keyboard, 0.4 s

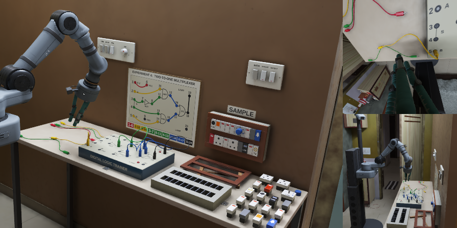R -407 545 1632, -37 92 14, 92 38 -8, 25. Base. Camera 682, 2 28 96, 100 -7 0

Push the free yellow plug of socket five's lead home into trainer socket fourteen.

> a59 f37 w60 k1 e11 j12
